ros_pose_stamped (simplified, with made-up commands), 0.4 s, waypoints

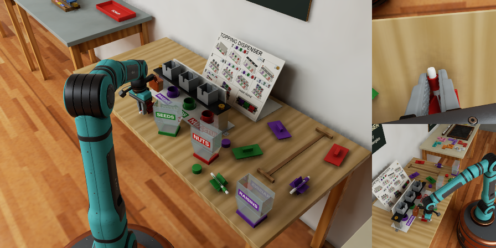R 460 490 41, 0 0 -100, -22 98 0, 15. Base. Camera -52 -683 1000, 41 65 -64, 82 -56 -4
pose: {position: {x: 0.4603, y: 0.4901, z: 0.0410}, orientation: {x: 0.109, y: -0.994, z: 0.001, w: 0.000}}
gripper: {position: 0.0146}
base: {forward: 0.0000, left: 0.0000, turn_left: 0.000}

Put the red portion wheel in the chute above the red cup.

pose: {position: {x: 0.4758, y: 0.4634, z: 0.1271}, orientation: {x: 0.097, y: -0.995, z: 0.001, w: 0.000}}
gripper: {position: 0.0000}
